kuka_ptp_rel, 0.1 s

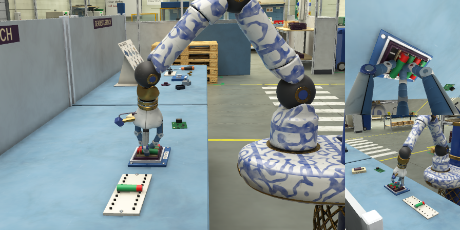R joints -10 28 1 108 -25 46 122, 507 10 900, 6 -29 -96, -6 -96 29, 10, tips 0 -24 147, 6 4 145, -5 4 146. Torso joints 510. Base. Camera 357 1224 1311, 6 -97 -24, -100 -5 -2

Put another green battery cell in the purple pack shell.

GRIP(0.0)
SET_middle({middle_x -1.0, middle_y 0.1, middle_z 0.0})
